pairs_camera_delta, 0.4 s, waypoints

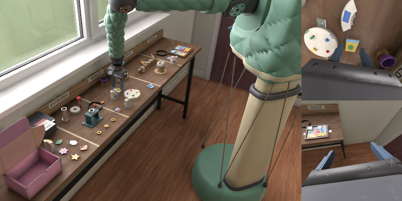R 636 -591 2112, -62 14 77, 53 -65 54, 110. L -202 -86 1664, -4 82 57, -86 -32 40, 51. Base. Camera 927, 4 -82 -57

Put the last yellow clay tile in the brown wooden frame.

R: position x=+0 y=+0 z=+0 rotation rx=+0.0 ry=+0.0 rz=+0.1 | L: position x=+0 y=+16 z=+11 rotation rx=-0.1 ry=+0.0 rz=+0.0 | base forward=+0 left=+0 turn_left=+0.0
